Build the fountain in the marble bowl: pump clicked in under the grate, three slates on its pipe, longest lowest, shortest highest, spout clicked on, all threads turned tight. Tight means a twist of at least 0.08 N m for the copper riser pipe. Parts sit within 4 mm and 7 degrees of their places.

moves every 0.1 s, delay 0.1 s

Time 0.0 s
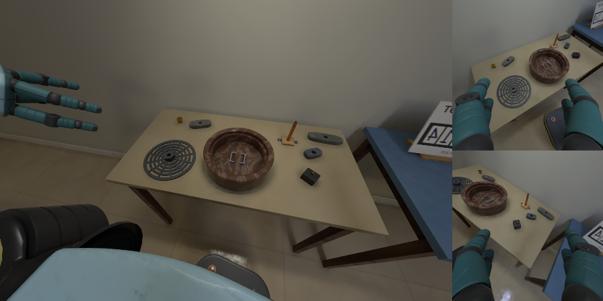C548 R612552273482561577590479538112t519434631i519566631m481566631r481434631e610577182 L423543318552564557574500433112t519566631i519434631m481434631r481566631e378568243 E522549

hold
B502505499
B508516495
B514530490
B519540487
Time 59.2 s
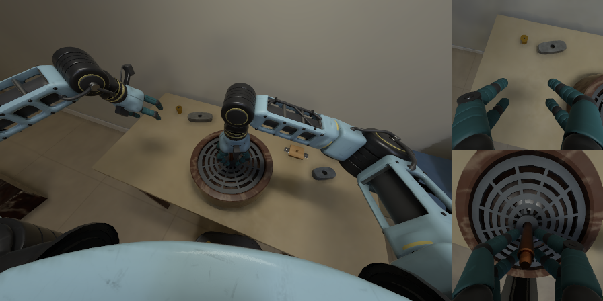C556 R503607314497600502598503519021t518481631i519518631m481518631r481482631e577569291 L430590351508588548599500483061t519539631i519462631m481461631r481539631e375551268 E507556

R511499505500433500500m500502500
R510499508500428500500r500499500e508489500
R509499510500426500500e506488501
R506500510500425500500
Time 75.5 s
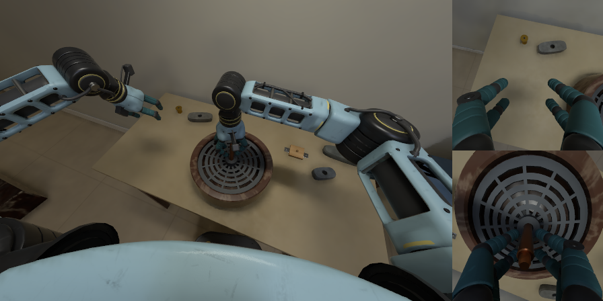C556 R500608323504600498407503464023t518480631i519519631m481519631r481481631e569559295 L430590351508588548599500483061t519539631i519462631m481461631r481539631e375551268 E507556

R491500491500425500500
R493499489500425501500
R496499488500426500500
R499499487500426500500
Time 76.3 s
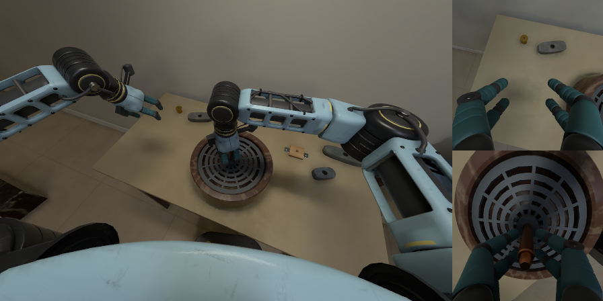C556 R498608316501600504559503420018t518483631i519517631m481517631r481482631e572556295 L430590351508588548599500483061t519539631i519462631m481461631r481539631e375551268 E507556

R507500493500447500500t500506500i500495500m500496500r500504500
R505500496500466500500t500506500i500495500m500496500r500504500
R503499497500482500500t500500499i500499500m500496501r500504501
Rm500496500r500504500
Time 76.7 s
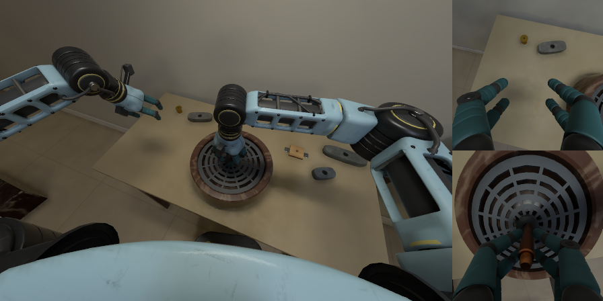C556 R499608315499600504585503447013t518486632i519515632m481513631r481486631e574555294 L430590351508588548599500483061t519539631i519462631m481461631r481539631e375551268 E507556

Rm500495500r500505500
Rm500495500r500506500
Rm500495500
Rm500495500r500505500
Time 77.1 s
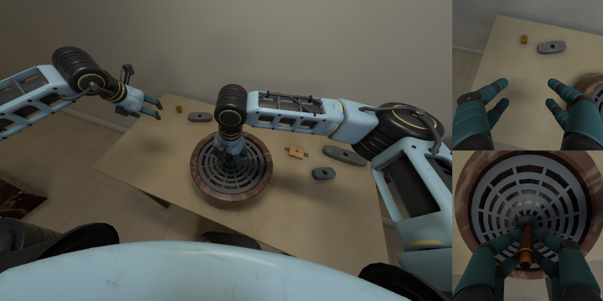C556 R499608314499600504586503449015t518485631i519515632m481508631r481492631e575555294 L430590351508588548599500483061t519539631i519462631m481461631r481539631e375551268 E507556

Rt500506498i500489496m500491496r500509496
Rt500518491i500471484m500475483r500526483
Rt500528483i500458469m500462467r500538467
R500499500500508500500t500529482i500456465m500461464r500540463
R498499501500521500500
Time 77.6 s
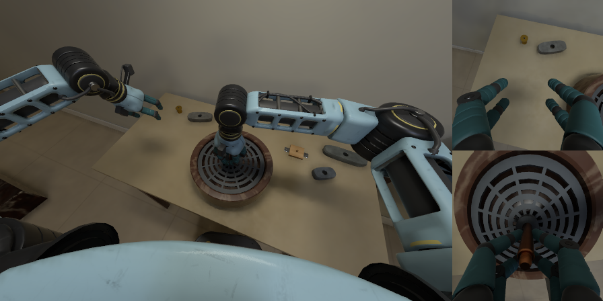C556 R499608314499600504586503449009t518488629i519513631m481504630r481495630e574555294 L430590351508588548599500483061t519539631i519462631m481461631r481539631e375551268 E507556

R496499503500537500500
R495499506500552500500
R495499508501562500500
R496499509501568500500e489501502
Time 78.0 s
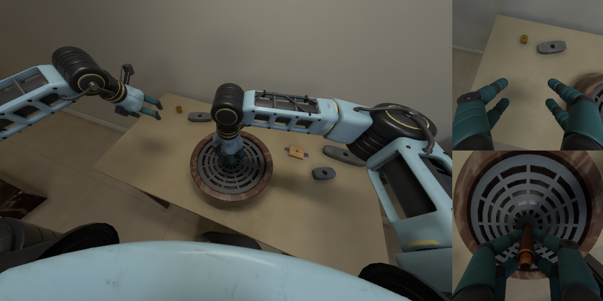C556 R498608316501600503555502417009t518488629i519512631m481504630r481495630e571557295 L430590351508588548599500483061t519539631i519462631m481461631r481539631e375551268 E507556

R498499510501570500500e490499502
R501499511501570500500
R503499510501570500500
R505499510501570500500
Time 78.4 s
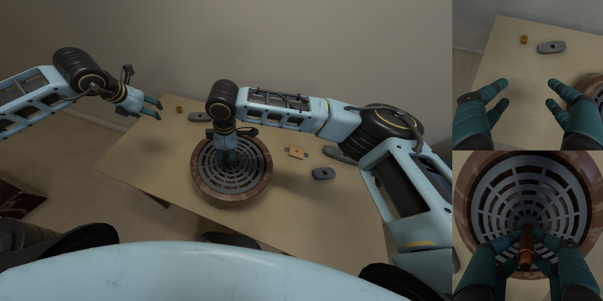C556 R498608320504600501468503405009t518488629i519512631m481504630r481495630e568557295 L430590351508588548599500483061t519539631i519462631m481461631r481539631e375551268 E507556

R507499509501570500500
R509499507500570500500e503502499
R511499505500570500500e504504499
R512499503500570500500e508504498
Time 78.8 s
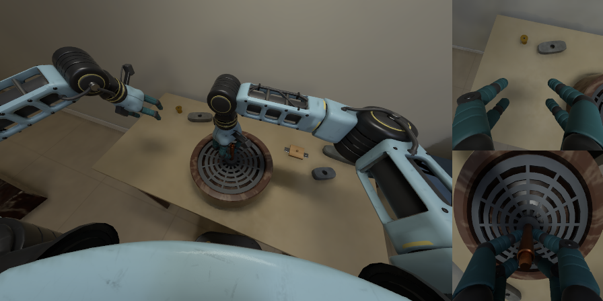C556 R499608323504600499414503450009t518488629i519512631m481504630r481495630e569559295 L430590351508587548599500483061t519539631i519462631m481461631r481539631e375551268 E507556

R512499501500570500500e508505498
R512499498500570500500
R512499496500570500500
R511499494500570500500
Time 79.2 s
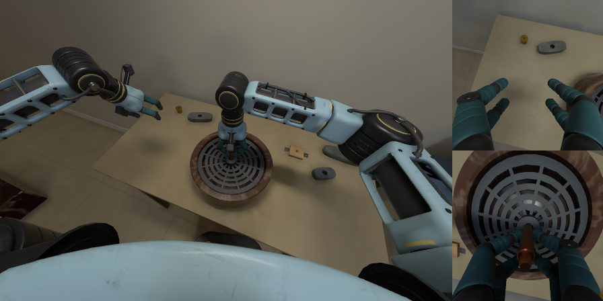C556 R503609323502600496404503529009t518488629i519512631m481504630r481495630e573561294 L430590351508588548599500483061t519539631i519462631m481461631r481539631e375551268 E507556

R510499492500570499500
R508499490500570499500e512507495
R506499489500570500500e512506495
R504499488500570500500e509505496
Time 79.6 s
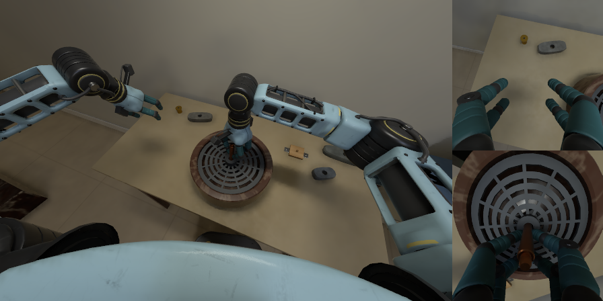C556 R506609320498600497464502593009t518488629i519512631m481504630r481495630e577563292 L430590351508588548599500483061t519539631i519462631m481461631r481539631e374551268 E507556

R502499488499566500500
R500499490499557500500
R499499492500546500500
R499499493500536500500
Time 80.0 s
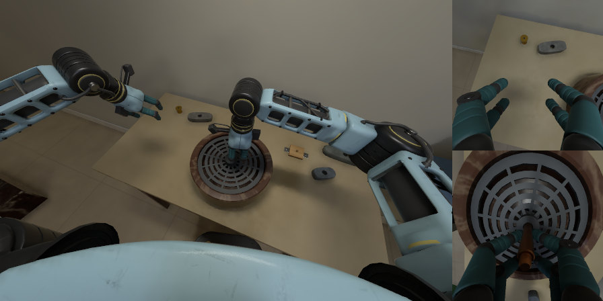C556 R506609317497600498532503595009t518487629i519512631m481504630r481495630e579566291 L430590351508588548599500483061t519539631i519462631m481461631r481539631e374551268 E507556

R499499494500530501500
R498499495500527501500
R499499496500522501500
hold
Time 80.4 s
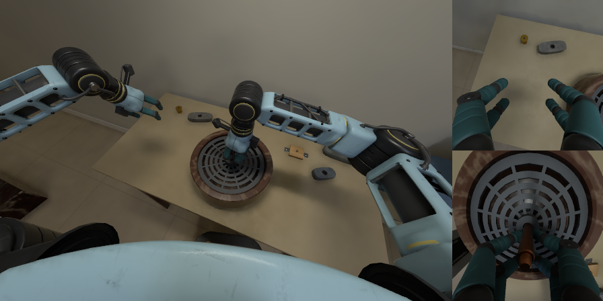C556 R506609316496600500558503581009t517488629i519512631m481504630r481495630e579567291 L430590351508588548599500483061t519539631i519462631m481461631r481539631e375551268 E507556

R500499498500506500500
hold
hold
hold
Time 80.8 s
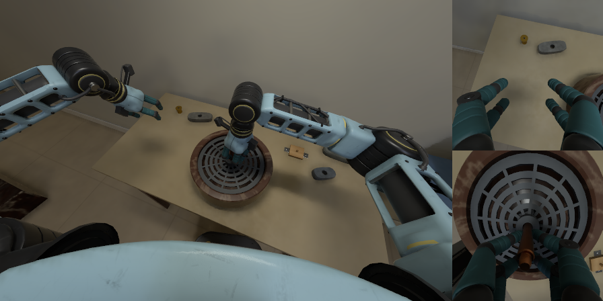C556 R505609316496600500565503576009t517487629i519513631m481505630r481495630e579567291 L430590351508588548599500483061t519539631i519462631m481461631r481539631e374551268 E507556

R500498499t501522488i499464476m500468476r500532475
Rt501508497i500486494m500488494r500513494
Rt500499500i500501500m500501500r500499500
R501498499t500497500i500503500m500503500r500497500
Rt500495500i500504500m500504500r500495500
Rt501489500i500509499m500514500r500486500
Rt501491501i500507500m500514501r500486500
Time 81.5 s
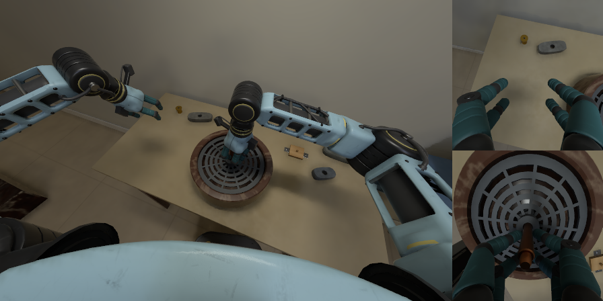C556 R506608316496600500565503576021t517481630i519518631m481511630r481488631e579567291 L430590351508588548599500483061t519539631i519462631m481461631r481539631e375551268 E507556

Rt501497501
hold
Rm500503500
R501496499
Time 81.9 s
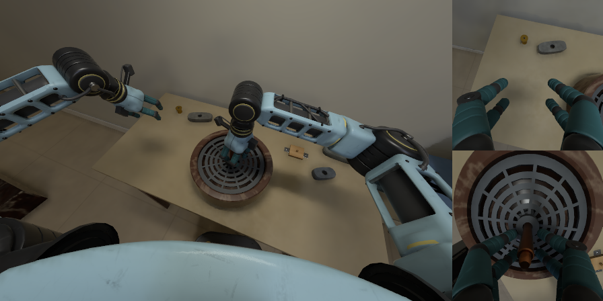C556 R506608316496600500565503576029t518477631i519523631m481522631r481478631e579567291 L430590351508588548599500483061t519539631i519462631m481461631r481539631e375551268 E507556

R501491499
R506486500
R515481501501499502500
R530482504503498504500t500488500i500512500m500512500r500487500
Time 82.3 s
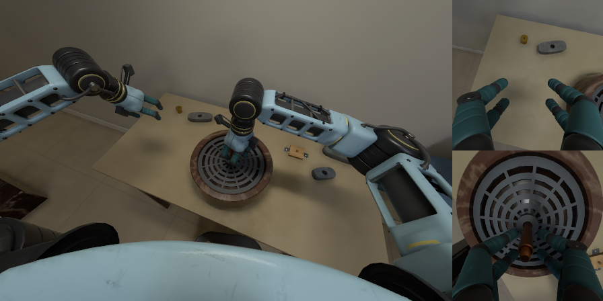C556 R507605316496600500565503576029t518478631i519523631m481523631r481478631e580566291 L430590351508588548599500483061t519539631i519462631m481461631r481539631e375551268 E507556

R547487507505498506500t500476500i500523500m500523500r500476500e545494479
R560494509506497507500t500479500i500521500
R566500510506496507500
R567504510506496507500r500494500
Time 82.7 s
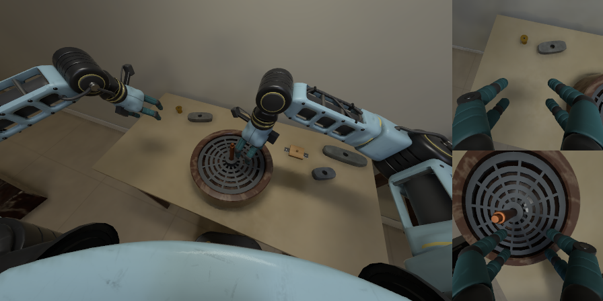C556 R524601319487599506562503579072t518455631i519543631m481543631r481456631e597565281 L430590351508587548599500483061t519539631i519462631m481461631r481539631e374551268 E507556

R567507510506496507500m500503500
R567509510506496507500
R568510510506496507500
R568512510507496507500
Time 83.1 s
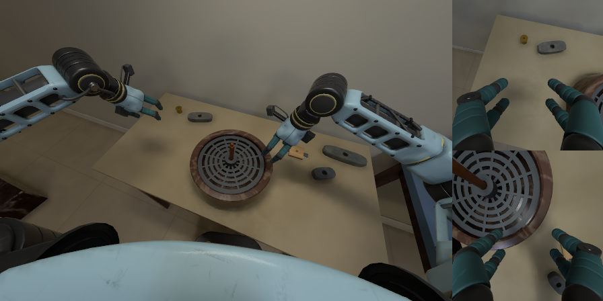C556 R544604322479597512558503581075t518454631i519545631m481546631r481454631e613565264 L430590351508587548599500483061t519539631i519462631m481461631r481539631e374551268 E507556

R567513510507497507500
R567514510506497508500
R567514510506497508500
R567514510506496508500
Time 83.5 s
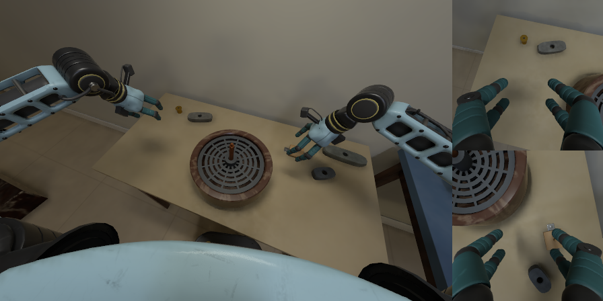C556 R569609327468593518554502584075t518454631i519545631m481546631r481454631e620563248 L430590351508587548599500483061t519539631i519462631m481461631r481539631e374551268 E507556

R566515510506496508500
R566516510506496508500
R565517510506497507500
R565517510506497507500e500501501
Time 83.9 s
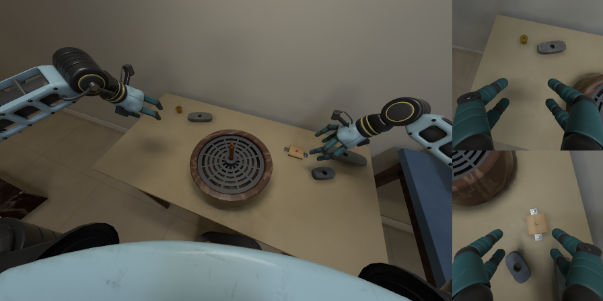C556 R588613330459589521550502587075t518454631i519545631m481546631r481454631e622562242 L430590351508587548599500483061t519539631i519462631m481461631r481539631e374551268 E507556

R565518510506496507500e497506510
R561517510505497507500
R554517508504497506500
R541514506503498505500
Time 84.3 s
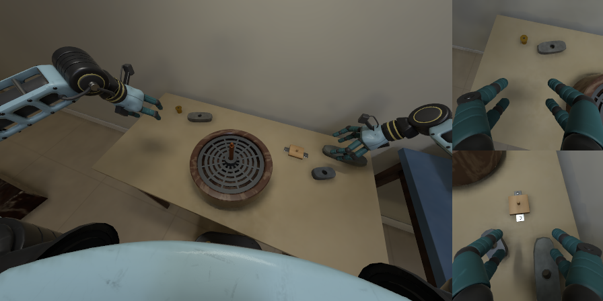C556 R609619334450583525546501589075t518454631i519545631m481546631r481454631e620565246 L430590351508587548599500483061t519539631i519462631m481461631r481539631e374551268 E507556

R528511504503498503500
R516507502502499502500
R508504501
R503502500
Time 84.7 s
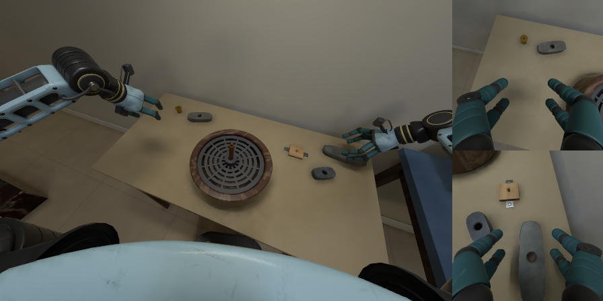C556 R619623335446580526544501590075t518454631i519545631m481546631r481454631e618567251 L430590351508588548599500483061t519539631i519462631m481461631r481539631e374551268 E507556

hold
hold
hold
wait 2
R499499500
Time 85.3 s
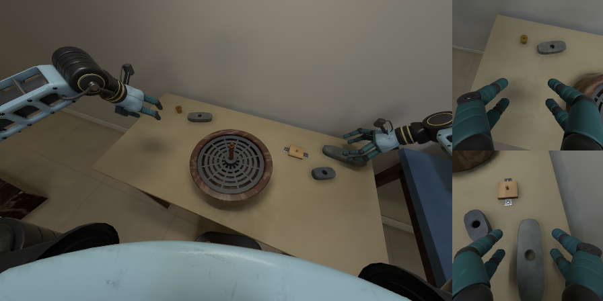C556 R620623335446580527544500590075t518454631i519545631m481546631r481454631e618567252 L430590351508588548599500483061t519539631i519462631m481461631r481539631e374551268 E507556

R498499500
hold
hold
hold
R501504499
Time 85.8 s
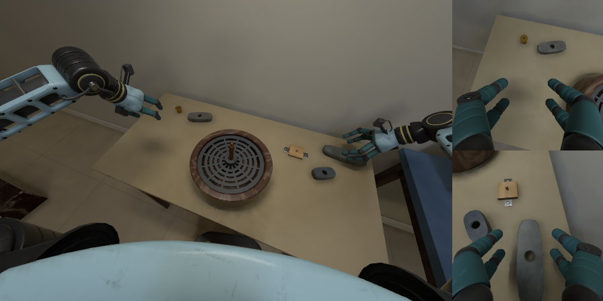C556 R619623335446580527545500590075t518454631i519545631m481546631r481454631e618567252 L430590351508588548599500483061t519539631i519462631m481461631r481539631e374551268 E507556

R503510499500499500500
R504519500
R503524500
R502523500
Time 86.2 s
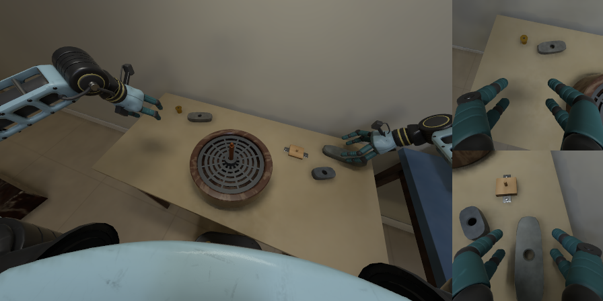C556 R620629336445580526544501590075t518454631i519545631m481546631r481454631e616570254 L430590351508588548599500483061t519539631i519462631m481461631r481539631e374551268 E507556

R500517499500500499500t500506500i500494500m500495500r500506500
R500511499t500512500i500488500m500489500r500512500
Rt500512500i500488500m500489500r500512500
R500502499t500512500i500488500m500489500r500512500
